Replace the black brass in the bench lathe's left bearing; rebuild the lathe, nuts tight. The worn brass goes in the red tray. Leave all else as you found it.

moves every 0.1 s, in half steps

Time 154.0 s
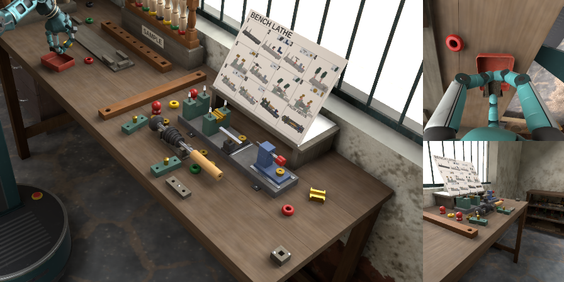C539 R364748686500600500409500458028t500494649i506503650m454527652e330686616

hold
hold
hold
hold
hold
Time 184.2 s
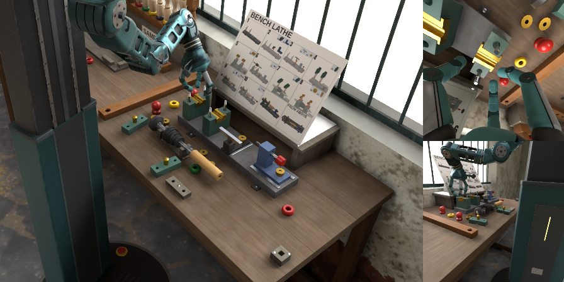C539 R501736616507599510430498571049t500436652i515509653m485509653e463679561

R509470479522476483500
R500442456513474486500
R491422440504474491500
R486418429496472493500
R485436425493472496500
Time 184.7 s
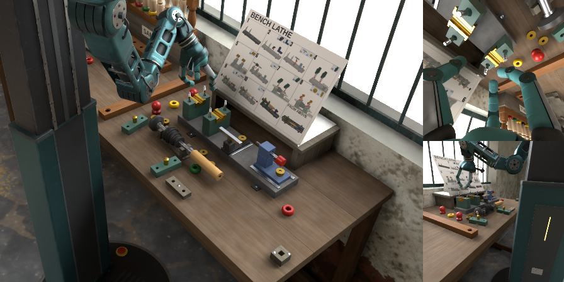C539 R501722606513597522416499554049t500436652i515509653m485509653e457692544

R481494426488478501500
R477552432483484507500
R476582438481486507500
R475590443482488509500
R477590446484490509500
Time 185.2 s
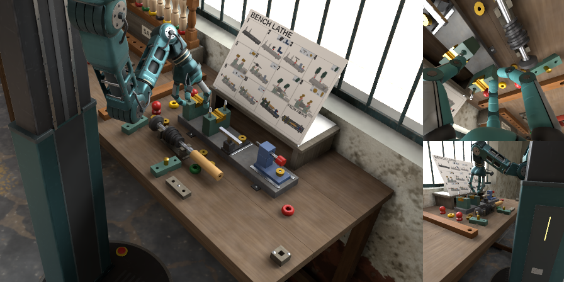C539 R495729587507599511407502538049t500436652i515509653m485509653e452698529

R480582450486492508500
R483564461487494506500
R489544474491496505500
R494522487
hold
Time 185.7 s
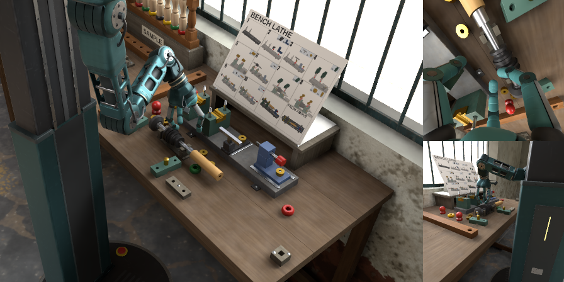C539 R490747576500600500405500532049t500436652i515509653m485509653e450700521

hold
hold
Rt500525500i507504499m501499500
Rt500518503i512507503
Rt500516503i514508503
Rt500513502i515509503
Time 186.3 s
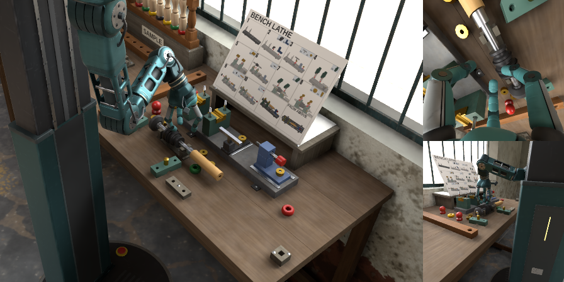C539 R490747576500600500405500532042t500455654i523513654m486508653e450700521

Rt500517500i513507501
Rt500518499i512507500
Rt500518498i512507500
Rt500516497i512507499
Ri512507498
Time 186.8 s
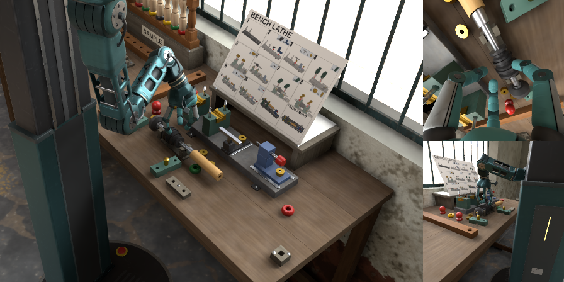C539 R490747576500600500405500532040t500481654i543525655m486508653e450700521

Ri511507498
Ri510506498
hold
R500502500
R498512501498498501500
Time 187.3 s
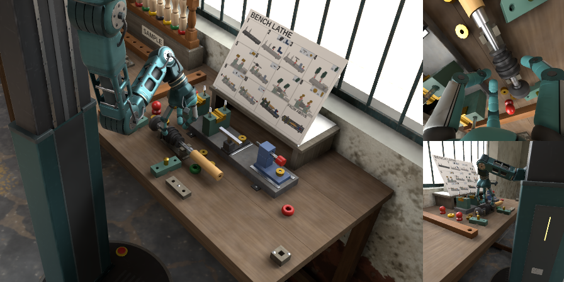C539 R490747576500600500405500532046t500486652i556532653m486508653e450700521

R498524501
R498534501500498500500
R499540498
R500534500
R500524500
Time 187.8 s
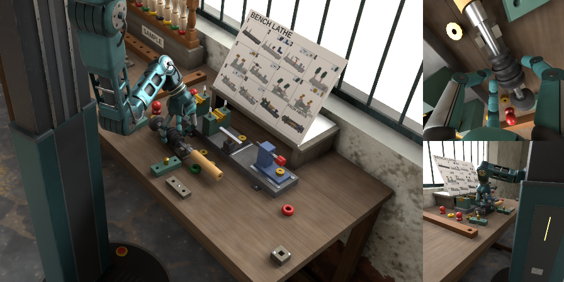C539 R489756576500600499405500531047t500486652i556533653m486508653e449700521

R500512500
hold
R500500500
hold
Rt500502500i499499500m503499500
Ri494496500m503498500
Ri491495500
Ri491495500
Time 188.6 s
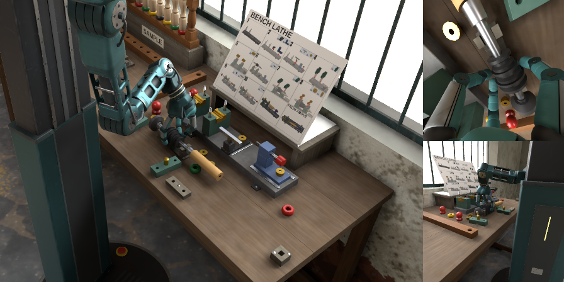C539 R489757576500600500405500531041t500488652i552530653m488507653e449701520

Ri496498500
Rt500509496i488493500m512493493
Rt500521487i469482494m528484479
Rt500531477i452472483m539478462
Rt500528477i447469477m539477458
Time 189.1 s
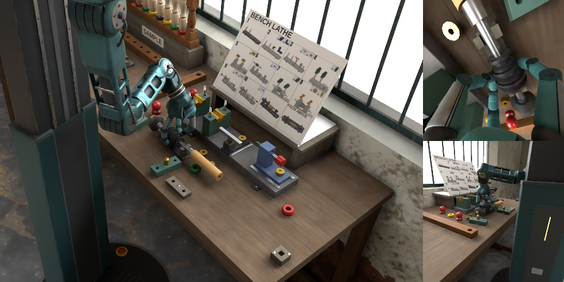C539 R489758576500600500405500531029t500497647i549528653m492505651e449701520

hold
R500494500t500525480m538478460
R500478500
R502460501500500500500
R512444513505500496500
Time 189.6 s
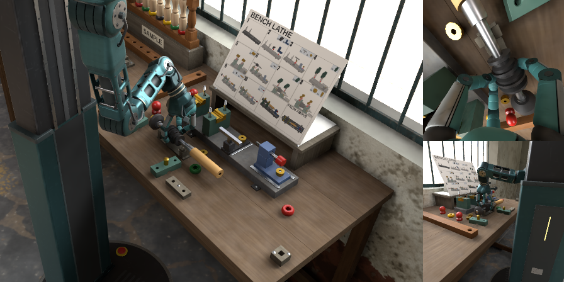C539 R490754577500600500405500531028t500498647i548528653m492504650e449701520

R524430525510500493500m539478459
R533430536514500492500
R539436543512500492500
R539440543507500494500
R539434543
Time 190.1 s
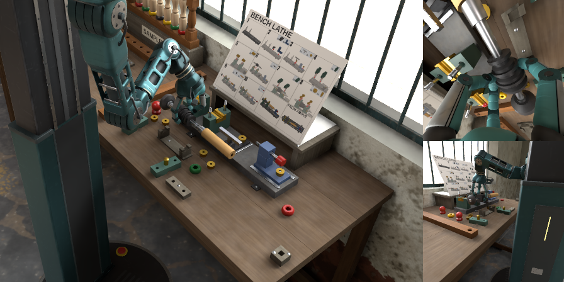C539 R499739586508599511405504531028t500498647i548528653m492504650e452699527

R537432542
R537434542
R542444544495500504500
R545456548490500507500
R545482548484500511500
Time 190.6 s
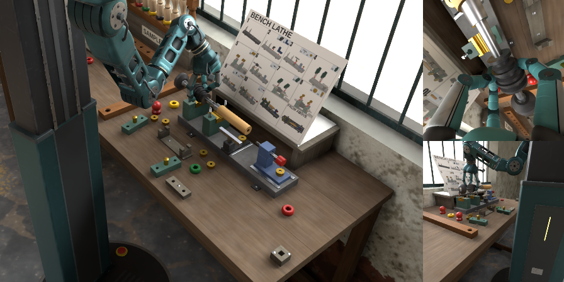C539 R509726597507599509405504531028t500498647i548528653m492504650e462691544

R540508545483500513500
R522522527488500510500
R506520507
R497512497
R495502495
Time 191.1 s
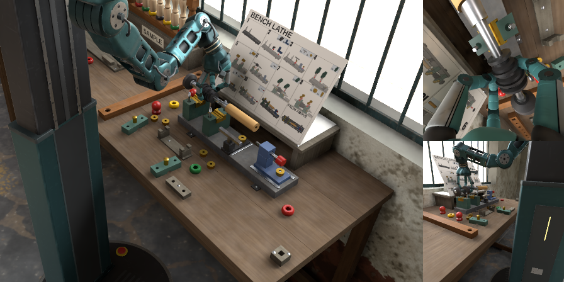C539 R516731605500600499405501531028t500498647i548528653m492504650e468684552

R497496497
hold
R500492500
hold
hold
